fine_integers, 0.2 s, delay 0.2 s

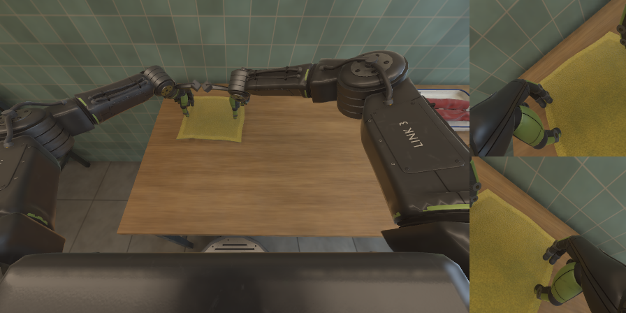R 634 -4 53, 1 2 -100, 100 -5 1, 46, tips 15 16 124, 24 77 125, 6 78 125, -10 40 66, -22 39 60. L 647 192 50, 0 -3 -100, -100 6 0, 47, tips 15 -16 124, 24 -78 125, 6 -78 125, -10 -40 66, -21 -39 60. Base. Head 0 57. Camera 95 1 545, 54 0 -84, 0 -100 0
63380,-354,5266,-22764,-21576,-341,4646,1522,1606,12402,2382,7743,12524,595,7762,12502,-990,3990,6606,-2152,3933,5979,64738,19192,4974,21377,-22698,368,4660,1518,-1626,12405,2365,-7813,12533,619,-7760,12503,-972,-3997,6624,-2146,-3887,6003,0,0,0,-17,9987

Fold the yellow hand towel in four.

63502,-495,4196,-22782,-21542,-370,4645,1530,1590,12403,2379,7749,12522,591,7768,12498,-994,3981,6605,-2129,3859,5988,64872,19081,3918,21394,-22693,389,4626,1526,-1609,12405,2359,-7752,12462,615,-7766,12499,-973,-4000,6638,-2131,-3887,6006,15,11,3,-23,9986
